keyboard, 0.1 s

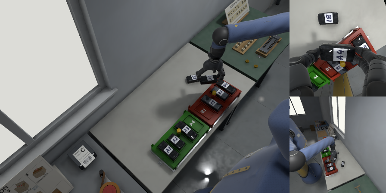R 330 1230 901, 0 100 1, 100 0 7, 100, tips 0 -63 177, 15 59 178, -15 60 178. Base. Camera 1402, -5 84 54, 100 6 0

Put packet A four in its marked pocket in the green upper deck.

> a10 r1 s24 e5 x14
